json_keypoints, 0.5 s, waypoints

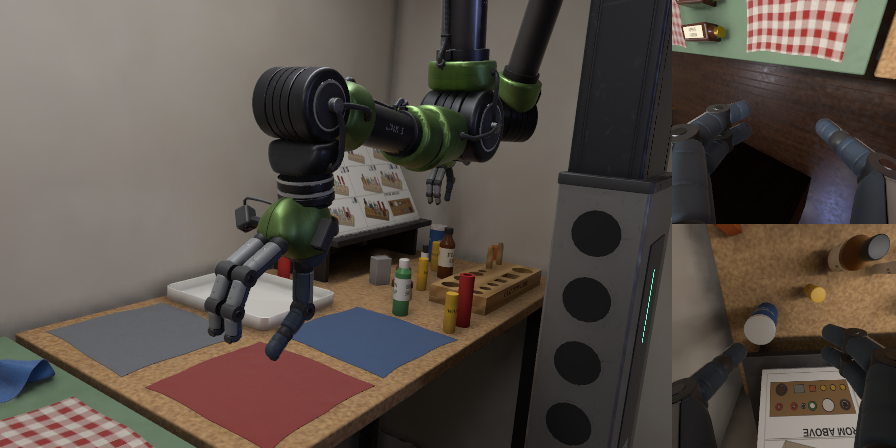R 456 -582 1000, 0 1 -100, -4 100 1, 71, tips 0 -45 145, 12 43 147, -12 43 147. L 94 552 1003, 2 52 -86, -3 -86 -52, 60, tips 0 39 145, 12 -38 146, -12 -38 146. Base. Camera -294 959 1226, 58 -80 -19, -80 -60 6
{"right": {"points": [456.7, -583.0, 1120.4, 458.0, -627.4, 1000.0, 454.3, -536.4, 1000.8], "thumb": [0.0, -44.8, 145.5], "index": [11.5, 43.3, 146.9], "middle": [-11.5, 43.3, 146.9]}, "left": {"points": [91.6, 490.0, 1105.3, 92.7, 517.7, 981.8, 95.2, 586.3, 1023.3], "thumb": [0.0, 39.3, 145.0], "index": [11.5, -38.1, 146.5], "middle": [-11.5, -38.1, 146.5]}, "base": [0.0, 0.0, 0.000]}

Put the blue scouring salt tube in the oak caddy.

{"right": {"points": [474.7, -619.3, 1060.2, 474.5, -664.4, 940.2, 473.5, -574.2, 940.2], "thumb": [0.0, -44.6, 145.9], "index": [11.5, 43.2, 146.9], "middle": [-11.5, 43.2, 146.9]}, "left": {"points": [91.4, 489.8, 1105.4, 92.5, 517.3, 981.8, 95.0, 586.4, 1023.5], "thumb": [0.0, 39.5, 145.0], "index": [11.5, -37.9, 146.5], "middle": [-11.5, -37.9, 146.5]}, "base": [0.2, 0.1, 0.000]}
